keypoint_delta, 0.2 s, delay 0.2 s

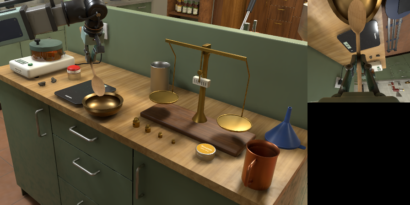R -233 378 1169, -19 90 39, -88 2 -48, 10. Base. Camera 567, 1 43 90, 100 -3 0

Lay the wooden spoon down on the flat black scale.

R451508574529522433544521449 B500500500
